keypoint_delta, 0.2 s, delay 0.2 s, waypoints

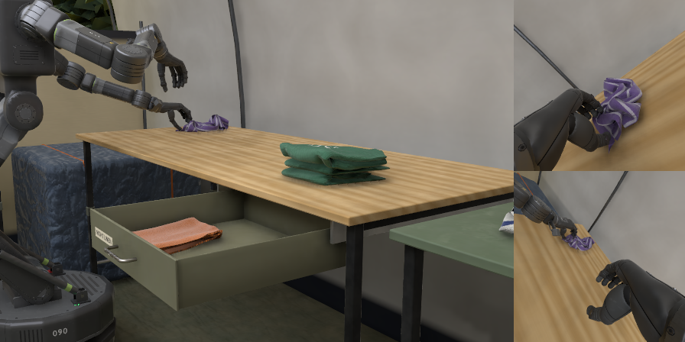R -316 72 2161, 8 98 15, 45 -17 88, 50, tips 15 14 124, 21 79 125, 4 80 125, -13 80 121, -28 82 109. L -320 252 2568, 43 86 28, -71 51 -47, 40, tips 15 -19 124, 21 -75 126, 4 -74 126, -12 -75 121, -28 -77 109. Base. Camera 1062, 0 18 98, 100 0 0

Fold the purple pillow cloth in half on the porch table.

R499500501503498503498501495t500500500i500500500m500499500r500500500l500500500 L473504487497502497503497501t499502499i500500500m500500500r500500500l500501500 B500500500
